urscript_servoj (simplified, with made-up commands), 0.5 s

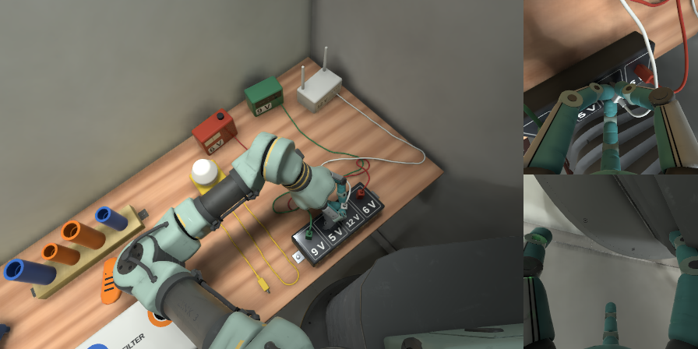R joints -32 7 -10 70 8 -36 4, 46 -231 372, 12 0 -99, 94 32 11, 142, tips 0 -82 147, 71 41 147, -71 41 147. L joints 45 50 -56 122 -117 91 -14, 354 128 847, -16 -54 -82, 71 -64 29, 6, tips 0 14 146, 4 -1 144, -13 -8 146. Torso joints 345. Camera 130 240 1539, 42 7 -90, -9 -99 -11
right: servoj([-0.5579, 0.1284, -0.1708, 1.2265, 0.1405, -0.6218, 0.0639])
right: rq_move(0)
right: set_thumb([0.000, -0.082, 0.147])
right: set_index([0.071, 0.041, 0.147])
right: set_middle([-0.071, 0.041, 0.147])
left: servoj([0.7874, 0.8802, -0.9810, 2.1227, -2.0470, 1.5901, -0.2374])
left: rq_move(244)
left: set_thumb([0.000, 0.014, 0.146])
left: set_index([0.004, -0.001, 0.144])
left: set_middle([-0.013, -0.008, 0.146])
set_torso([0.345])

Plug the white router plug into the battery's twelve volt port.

left: servoj([0.9244, 0.8247, -1.1011, 2.2014, -2.2406, 1.7458, -0.1038])
left: rq_move(215)
left: set_thumb([0.000, 0.022, 0.146])
left: set_index([0.016, -0.009, 0.146])
left: set_middle([-0.020, -0.011, 0.146])
